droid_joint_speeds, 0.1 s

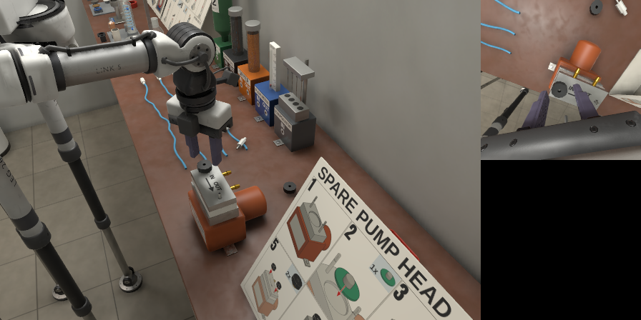R joints 99 110 -84 129 110 -82 154, 548 -186 172, 0 1 -100, 83 -56 -1, 42. Torso joints 629. Base. Camera 601 -773 662, 2 75 -66, 100 -7 -5

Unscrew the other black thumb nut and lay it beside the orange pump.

[0.05, -0.10, -0.15, 0.12, -0.20, 0.14, 0.16, 0.62, 0.000, 0.000, 0.000, 0.00]
